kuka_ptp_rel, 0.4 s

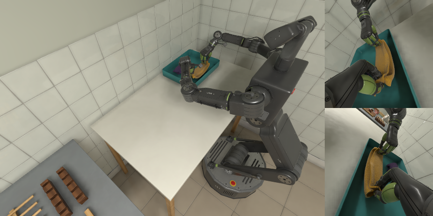R joints 66 47 -59 61 106 -77 -68, 566 -299 860, 1 4 -100, 28 96 4, 1, tips 15 37 124, 22 52 126, 4 54 126, -12 47 122, -27 49 110. L joints 74 8 -76 62 87 -56 -25, 564 -87 862, 0 -4 -100, -31 95 -4, 7, tips 15 -36 125, 22 -58 126, 4 -58 125, -13 -52 122, -27 -52 110. Torso joints 369. Base. Camera -33 850 1722, 47 -47 -75, -75 -66 -6

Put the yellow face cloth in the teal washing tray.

R: PTP_REL {A1 -2.04, A2 -0.85, A3 -0.05, A4 -1.59, A5 -0.11, A6 1.64, A7 -2.17}
R: GRIP(0.0)
L: PTP_REL {A1 -2.18, A2 -0.60, A3 -0.27, A4 -1.68, A5 -0.64, A6 1.68, A7 -1.83}
L: GRIP(0.0)
